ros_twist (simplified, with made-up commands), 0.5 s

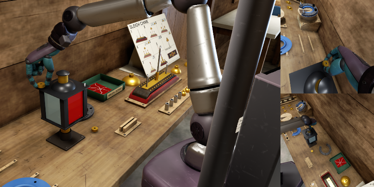R 545 265 230, -1 0 -100, 49 87 0, 9, tips 9 30 125, 20 62 125, 6 45 69, -10 42 62, -22 41 56. Camera -295 596 665, 65 -60 -46, -64 -76 8

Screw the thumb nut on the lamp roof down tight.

twist: {linear: {x: 0.000, y: 0.000, z: 0.000}, angular: {x: 0.00, y: 0.00, z: 0.00}}
gripper: {position: 0.016}
thumb: {thumb_x: -0.003, thumb_y: -0.031, thumb_z: 0.006}
index: {index_x: -0.006, index_y: 0.030, index_z: 0.006}
middle: {middle_x: 0.000, middle_y: 0.000, middle_z: 0.000}
ring: {ring_x: 0.000, ring_y: 0.000, ring_z: 0.000}
little: {little_x: 0.000, little_y: 0.000, little_z: 0.000}
